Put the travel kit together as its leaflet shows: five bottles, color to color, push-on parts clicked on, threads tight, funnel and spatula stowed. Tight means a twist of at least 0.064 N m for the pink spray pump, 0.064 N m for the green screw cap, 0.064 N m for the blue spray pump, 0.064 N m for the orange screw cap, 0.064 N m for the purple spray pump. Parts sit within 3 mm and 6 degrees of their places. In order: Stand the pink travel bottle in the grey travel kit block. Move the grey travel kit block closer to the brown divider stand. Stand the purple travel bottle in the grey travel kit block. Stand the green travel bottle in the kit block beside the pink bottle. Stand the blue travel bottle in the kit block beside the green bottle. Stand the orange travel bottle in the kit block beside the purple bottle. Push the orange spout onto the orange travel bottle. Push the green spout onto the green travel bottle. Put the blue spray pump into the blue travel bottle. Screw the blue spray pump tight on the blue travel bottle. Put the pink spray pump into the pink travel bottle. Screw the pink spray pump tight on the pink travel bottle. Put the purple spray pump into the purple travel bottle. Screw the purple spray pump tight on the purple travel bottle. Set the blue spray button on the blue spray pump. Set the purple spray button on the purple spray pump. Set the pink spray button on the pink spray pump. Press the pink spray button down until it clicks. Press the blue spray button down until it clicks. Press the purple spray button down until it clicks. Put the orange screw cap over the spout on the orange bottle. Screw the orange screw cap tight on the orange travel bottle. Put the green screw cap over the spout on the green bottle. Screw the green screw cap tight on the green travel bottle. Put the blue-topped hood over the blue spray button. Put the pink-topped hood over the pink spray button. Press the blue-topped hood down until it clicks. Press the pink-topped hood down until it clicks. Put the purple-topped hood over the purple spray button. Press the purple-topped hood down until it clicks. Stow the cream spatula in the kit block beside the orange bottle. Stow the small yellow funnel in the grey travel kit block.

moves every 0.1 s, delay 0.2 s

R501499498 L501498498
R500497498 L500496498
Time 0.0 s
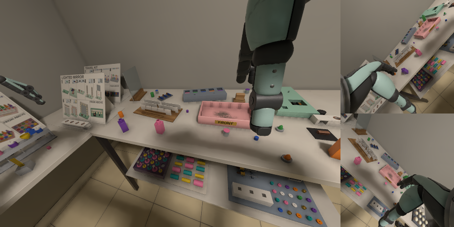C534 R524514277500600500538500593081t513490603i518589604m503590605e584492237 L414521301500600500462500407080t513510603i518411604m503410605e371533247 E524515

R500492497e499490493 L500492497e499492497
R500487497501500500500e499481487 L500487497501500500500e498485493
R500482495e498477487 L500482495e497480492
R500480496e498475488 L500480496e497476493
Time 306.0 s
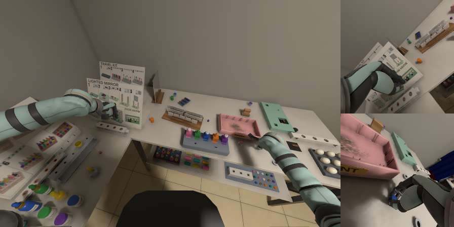C547 R643663331500600500588500547007t513527604i521546606m506547605e618603246 L437604342500600500483500402000t512462602i521459605m504458606e377554269 E500545

R500466499
R500456499
R500450499
R498448500
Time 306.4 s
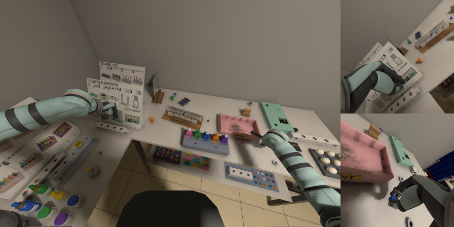C547 R643651330500600500588500547007t513527605i521546606m506547605e621600244 L437604342500600500483500402000t512462602i521459605m504458606e377554269 E500545

R491452501499498500500e508490505
R480461503499497500500e504493508
R466477505500494500500
R453492508500491500500
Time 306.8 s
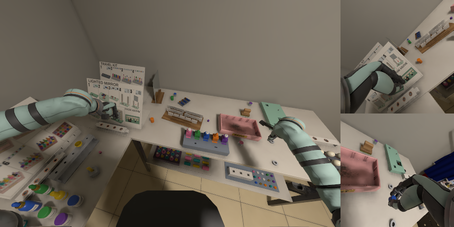C547 R641632331500600500588500548007t513527605i521546606m506547605e624597245 L437604342500600500483500402000t512462602i521459605m504458606e377554269 E500545

R448499508500491500500
R447499508500491501500
R448499508500490501500
R448499509500490500500e484510518
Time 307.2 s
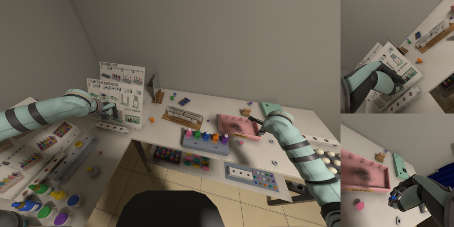C547 R619627334501600500580499559007t513527605i521546606m506547605e618601251 L437604342500600500483500402000t512462602i521459605m504458606e377554269 E500545

R448499508500490500500e482509520 Li499502499
R448499508500490501500e479510520
R448498508500491501500e477510520
R448499508500491501500e475508521
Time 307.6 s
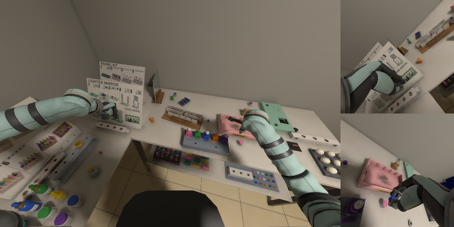C547 R599627338501600500572499570007t513527605i521546606m506547605e612605256 L437604342500600500483500402000t512462602i521459605m504458606e377554269 E500545

R448499508500490501500e475507520
R450499507500490500500e475505520
R458503506500492500500e480503516
R467508505500494501500
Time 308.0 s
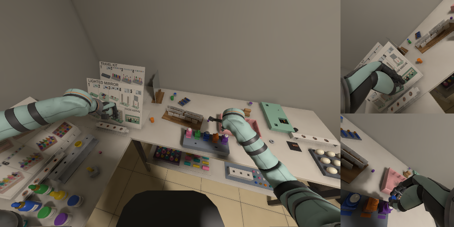C547 R573627343501600500559500581007t513527605i521546606m506547605e599609268 L437604342500600500483500402000t512462602i520459605m504458606e377554269 E500545

R482512502500496501500
R495514499
R501508499
hold
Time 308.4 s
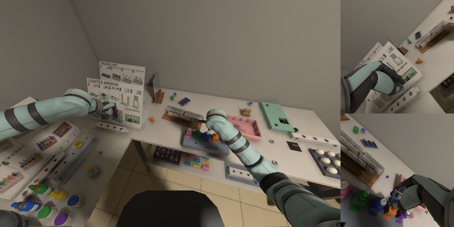C547 R561631344501600500553500585007t513527605i521546606m506547605e595610270 L437604342500600500483500402000t512462602i520459605m504458606e378553269 E500545

R501499499
Rt502507498
hold
hold
